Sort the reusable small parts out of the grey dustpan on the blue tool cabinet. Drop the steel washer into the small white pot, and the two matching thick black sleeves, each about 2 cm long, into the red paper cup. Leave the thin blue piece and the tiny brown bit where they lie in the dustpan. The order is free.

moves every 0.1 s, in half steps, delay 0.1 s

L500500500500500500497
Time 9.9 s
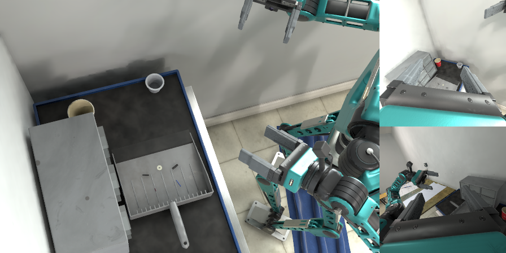C567 R565725395469509405405506532094e613786461 L560739337424529559565537566094e655755265

L493508502503500499500
L479522505505502498495
L465540509510502497500
L453554513512502496494
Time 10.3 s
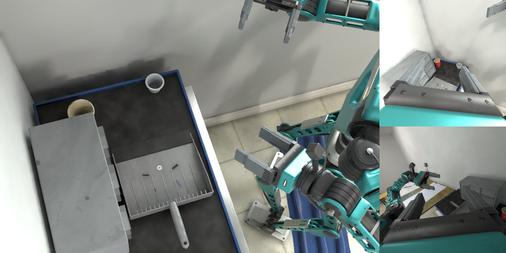C567 R565725395469509405405506532094e613785461 L556744338425528560566533567087e652755264

L450562514514500497500
L451568512514500497494
L454572511515498495500e468466499
L456574510515494495494e465432509
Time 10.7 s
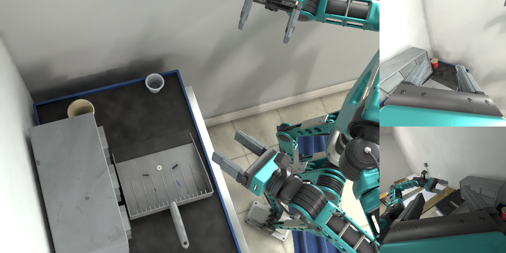C567 R565725395469509405405506532094e613785461 L546756340426524563568525569075e647753263

L461576507515490495500e455412518
L466578507513488494493
L466580505511484493500e418436521
L470582506511480493493e405468516
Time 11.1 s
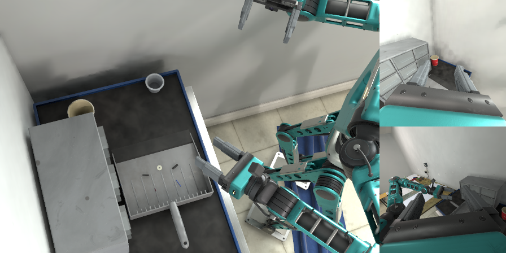C567 R565725395469509405405506532094e613786461 L537774342423520560563514576062e636736266

L472582507509474493500e397496514
L475582510508472490493
L478582513506470489500
L484578513505466491494
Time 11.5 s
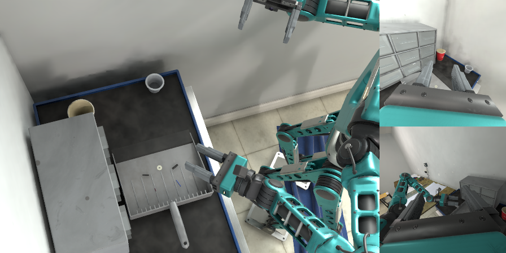C567 R565725395469509405405506532094e613786461 L531794344413522543545504589048e608739269

L489572513505464491500
L495566513505466493494
L497560514503466492500
L500554513503464492496
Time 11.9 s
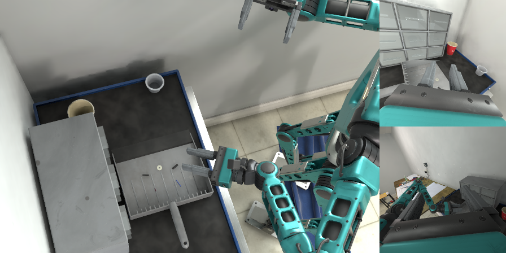C567 R565725395469509405405506532094e613785461 L529808347406526523524499597035e597758269

L501548515503466491500e472632537
L500542517503468491500e497648544
L498538510504466489500e524660551
L499534502504466484500e531640562
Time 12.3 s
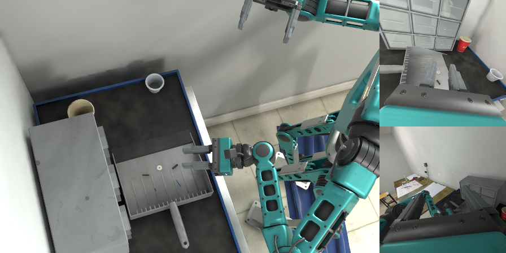C567 R565725395469509405405506532094e613785461 L529819350406534496494495600031e593797280

L497528503504468482500e523614570
L496522505504470482500e517594576
L494518504503472480500e509576580
L495516502504472478500e501560579
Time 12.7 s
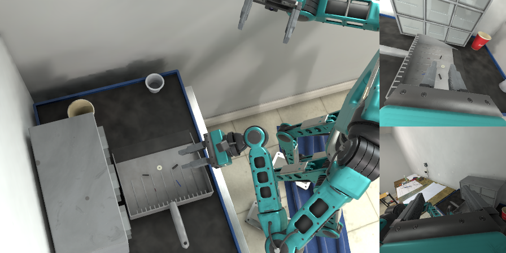C567 R565725395469509405405506532094e613785461 L528825351416548476470495595031e597819296

L495514502506472479500e493544576
L492512504505474481500e492534576
L492514504503476480500e495528573
L493520502502480482500e502524565
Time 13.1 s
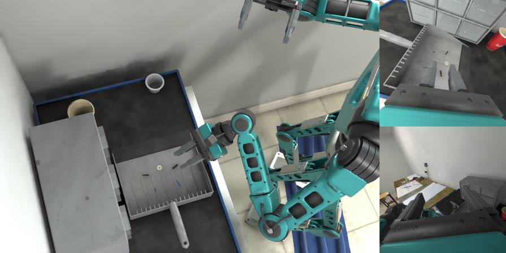C567 R565725395469509405405506532094e613785461 L527828351431562463451498587031e595827313

L494524500502486490500e510520544
L494526500501492496500e515516523
L494520498e512510509
Le506504502
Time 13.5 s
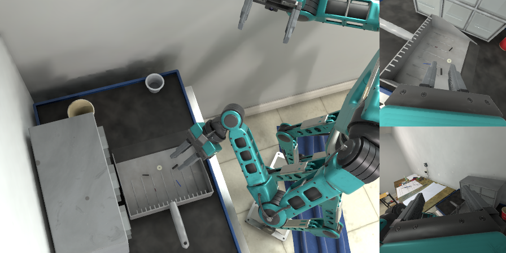C567 R565725395469509405405506532094e613786461 L526833351437566459445500584031e597830319

L500502500
hold
L500500500500500500486
L500502500
L498506499e509506503
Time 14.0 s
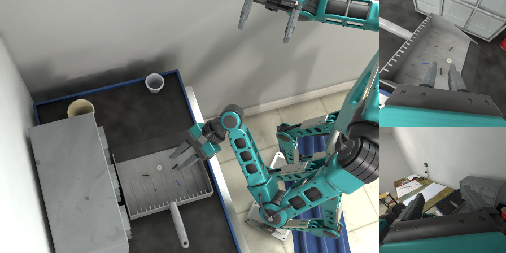C567 R565725395469509405405506532094e613785461 L525833351437566459445500584031e598830320

L496510499e516508508
L497510497e516510508
L499510497e516510508
L498510499500502500500e514508507
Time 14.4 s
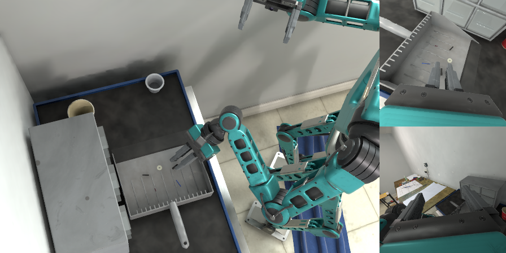C567 R565725395469509405405506532094e613786461 L525835351437566459445500584017e600832321

L496510499e514508507
L497510497e514508509
L498508499e513508511
L500508500e512508513
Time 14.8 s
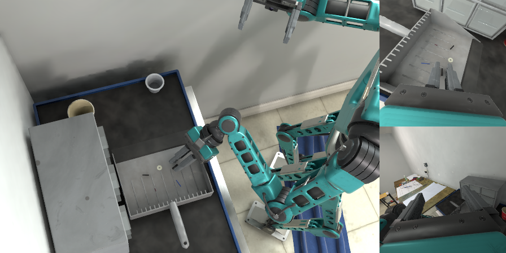C567 R565725395469509405405506532094e613786461 L524837350436566459446500584017e603834323

L498508499e512506513
L498508499e512506513
L498506499e512506513
L498506499e512506513
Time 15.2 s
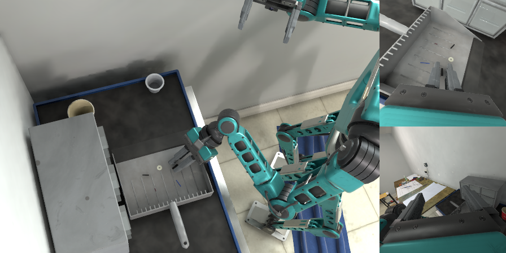C567 R565725395469509405405506532094e613785461 L524839350437566459446500584017e606835326

L497506501e512506513
L498508499e512504513
L498508499e512504513
L500510500e512506513
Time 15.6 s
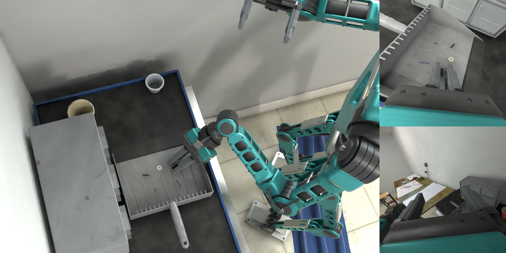C567 R565725395469509405405506532094e613785461 L523840350436565459446499584017e608836329

L500500500e497500497
L502500501501500498500
hold
hold
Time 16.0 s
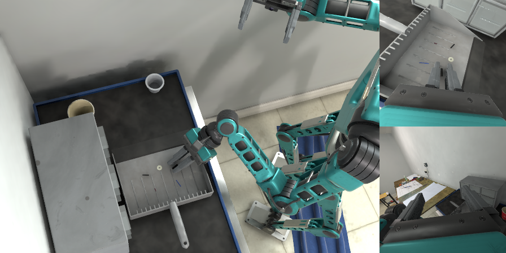C567 R565725395469509405405506532094e613786461 L523840350436566459446499584017e609837330

hold
hold
L501500498500500500483
hold
L500502500
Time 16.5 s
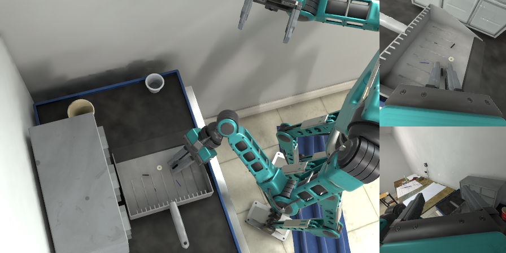C567 R565725395469509405405506532094e613785461 L524840350436566459446499584015e609837329

hold
hold
hold
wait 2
L500482500e500500517
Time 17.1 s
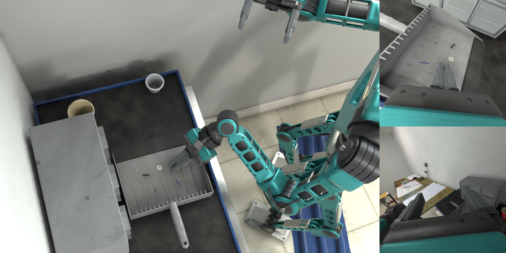C567 R565725395469509405405506532094e613785461 L523840350436565459446499584005e609837329

L497460501e499500538
L489436507500502500500e491498560
L478422513499506502500e479492580
L460420522499510502500e470482589
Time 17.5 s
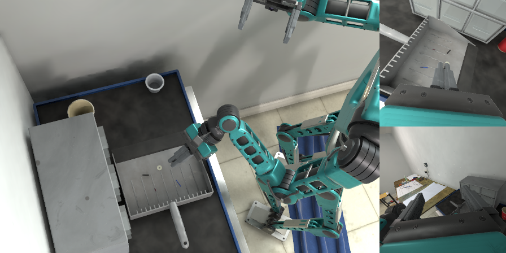C567 R565725395469509405405506532094e614786461 L521828352435566461448499585005e607836342

L443426533499516504500e461470590
L427440542499520504500e459462583
L418454549499522504500e453460553
L412468553498526506500e448462521
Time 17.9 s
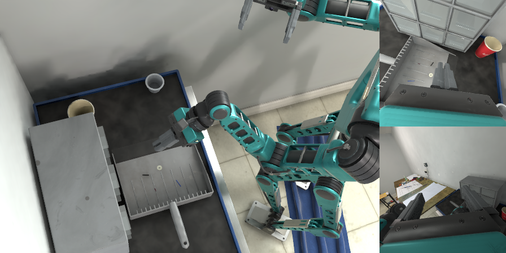C567 R565725395469509405405506532094e613785461 L506814360430564470460499592004e596828359

L409480552498526506500e447466506
L406488553499526504500e449464507
L407492551501526504500e456458520
L409496550501524504500e465454532
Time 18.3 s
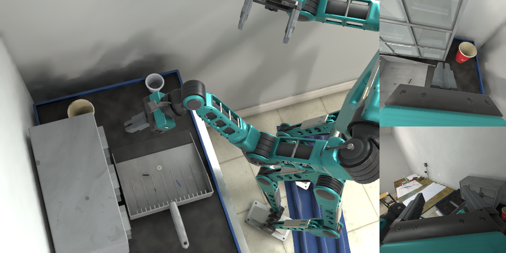C567 R565725395469509405405506532094e613785461 L485811371423562484479500598004e585819362

L416500548501522504500e468452531
L426506539501516504500e471454526
L438512529501512504500e475460516
L454514521499508502500
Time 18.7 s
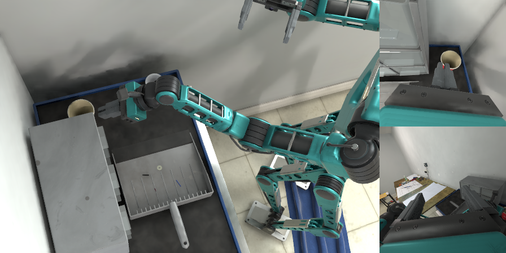C567 R565725395469509405405506532094e614785461 L469811380420560494492500600004e578808368

L468514512
L484510503
hold
L501502498
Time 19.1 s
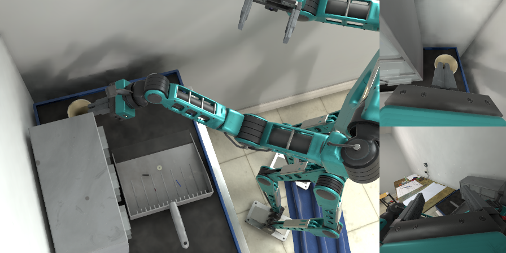C567 R565725395469509405405506532094e614785461 L464813382420560494493500600004e576805368

hold
hold
L500500500
L490502503
L472504507e485472507
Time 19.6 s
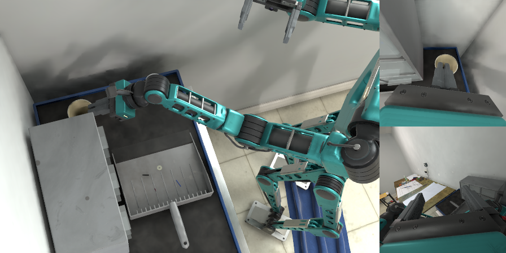C567 R565725395469509405405506532094e614785461 L464813381420560494493500600004e576805368

L460514511499502502500e476462506
L458528515
L467534509
L482532504
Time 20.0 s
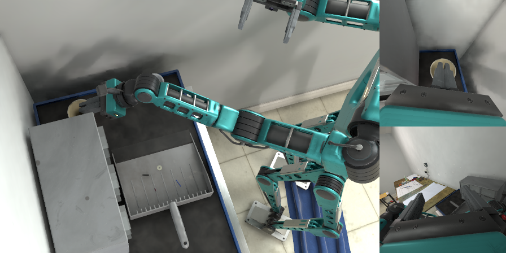C567 R565725395469509405405506532094e614785461 L456818384420559495494501600004e570796367

L495524502502500501510
L499512502502500501509
L500504500500500500500
L500500500
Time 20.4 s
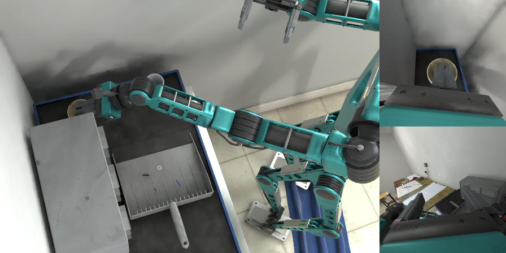C567 R565725395469509405405506532094e614785461 L454822384419559495494500600007e569796366

hold
hold
hold
hold
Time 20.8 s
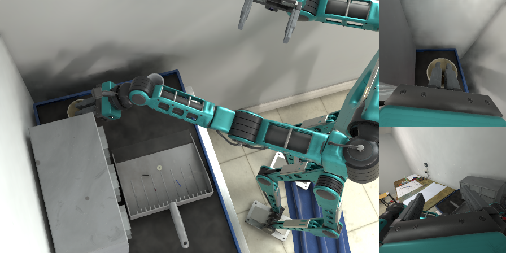C567 R565725395469509405405506532094e614785461 L454822384419559495494500600013e569796366

hold
hold
hold
hold
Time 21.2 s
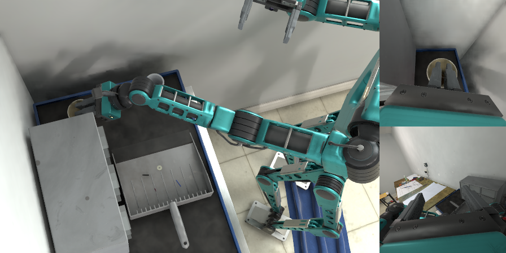C567 R565725395469509405405506532094e614785461 L454822384419559495494500600013e569796367

hold
hold
hold
hold
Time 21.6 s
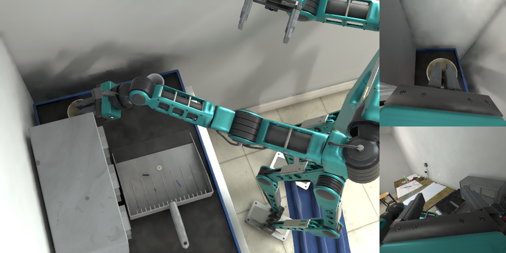C567 R565725395469509405405506532094e614785461 L454822384419559495494500600013e569796367

hold
hold
hold
hold
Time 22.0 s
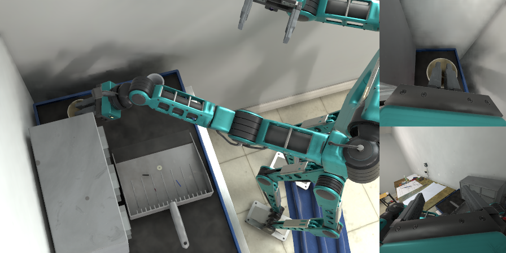C567 R565725395469509405405506532094e614785461 L454822384419559495494500600013e569796367

hold
hold
hold
hold
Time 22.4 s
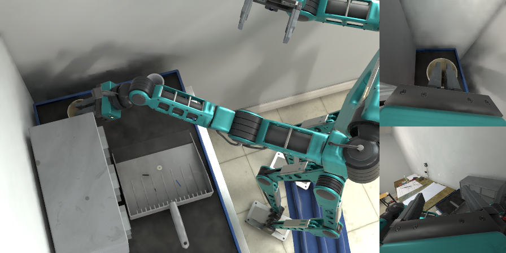C567 R565725395469509405405506532094e614785461 L454822384419559495494500600013e569796367

hold
hold
hold
hold
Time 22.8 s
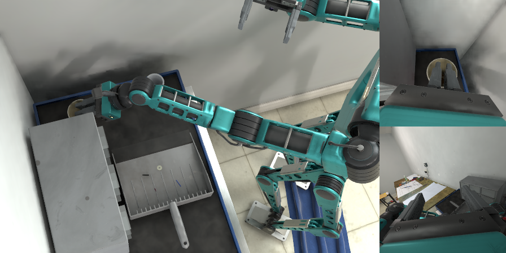C567 R565725395469509405405506532094e614785461 L454822384419559495494500600013e569796367

hold
hold
hold
hold
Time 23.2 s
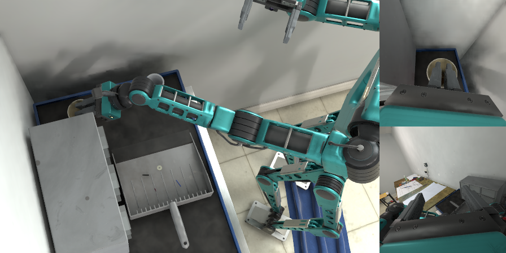C567 R565725395469509405405506532094e614785461 L454822384419559495494500600013e569796366

hold
hold
hold
L504482499
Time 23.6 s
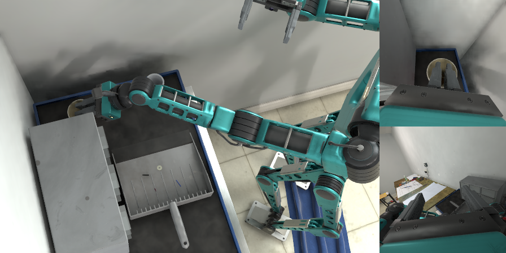C567 R565725395469509405405506532094e614785461 L454822384419559495494500600013e569796366

L511462498
L535460491
L563468485
L583488477
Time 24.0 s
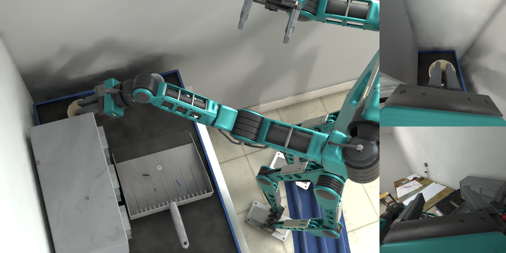C567 R565725395469509405405506532094e614785461 L458815383419559495494500600013e572799369

L592506470501498498503e570576506
L594518458499496496500
L591522450499496496507
L586524444499494496500
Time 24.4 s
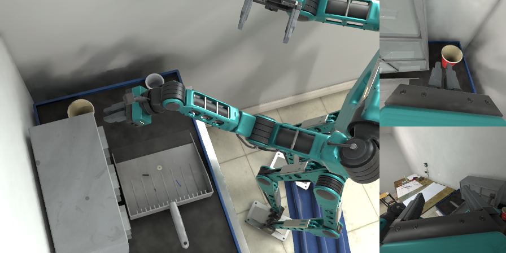C567 R565725395469509405405506531094e613785461 L478815377420560494493500600015e587815371

L585524437499494496504
L583526435500494494500
L578526437500494494500e555538477
L547516458499496496500e531528469
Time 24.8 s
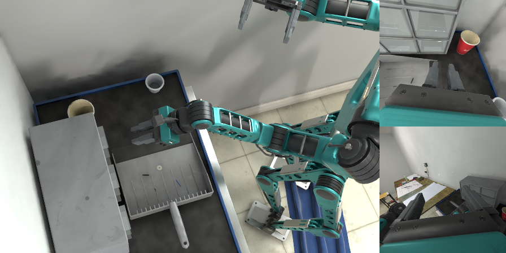C567 R565725395469509405405506531094e613785461 L499821362423563492489499599024e605828368

L514506484e502518465
L501504498501498498503e490512462
L516514485501498498500e509518465
L544528461499496497500e539524469
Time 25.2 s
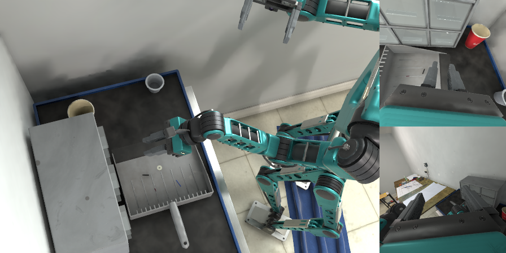C567 R565725395469509405405506532094e614785461 L504823358424564490487499599027e606832360

L543526463499496496500e539522469
L521512484e512514466
Le495510462
L501506496e497508463
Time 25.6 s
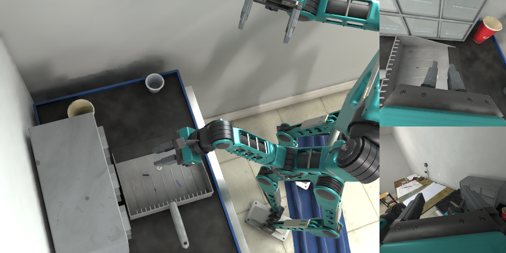C567 R565725395469509405405506532094e614786461 L511827353425565489485500599027e610836353

L512524485e517510470
L518538481501498498500e533512480
L511538487
L501528496
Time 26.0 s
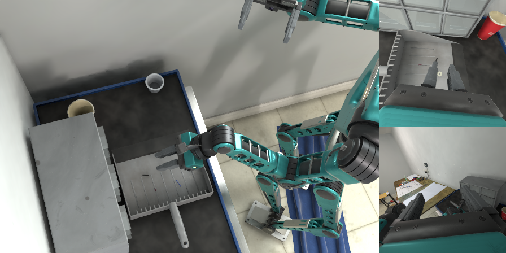C567 R565725395469509405405506532094e614785461 L513832350426566488484500599027e614837348

L500514500
hold
hold
hold
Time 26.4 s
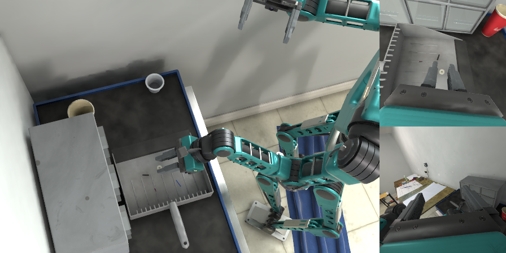C567 R565725395469509405405506532094e614785461 L513835350426566488484500599027e616838348

L497508501500500500497
L496516501500500500495
L494520500e504504489
L496518501502500501500e502504482
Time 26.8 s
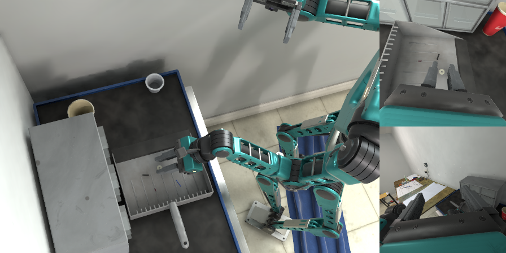C567 R565725395469509405405506532094e614785461 L513838350426566488484500599023e617838348

L496514501e503502486
L498510499e502502494
L500506500e501502498
hold
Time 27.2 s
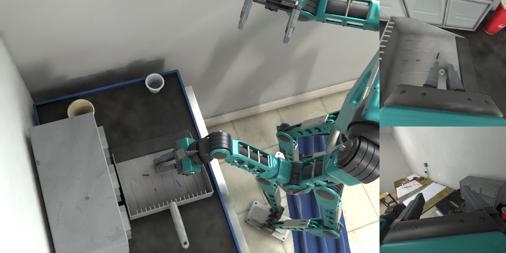C567 R565725395469509405405506532094e614785461 L512840350426566489484499599022e617838345

hold
L500504500500500500478
hold
hold
hold
